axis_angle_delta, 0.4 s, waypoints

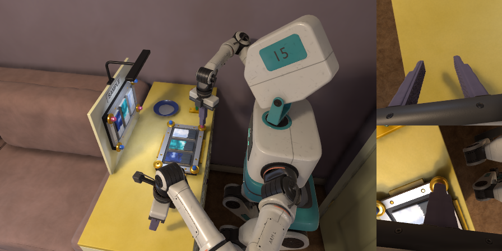R 353 -174 65, 1 0 -100, -88 47 0, 0. L 429 334 82, 24 1 -97, 4 -100 0, 56. Base. Camera 241 694 884, 15 -71 -69, -98 -20 0

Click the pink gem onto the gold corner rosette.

right position: 0.0 0.0 -0.9; rotation: 0.21 0.20 -0.96 0.1
left position: 0.0 0.0 0.0
base: 0.0 0.0 0.0
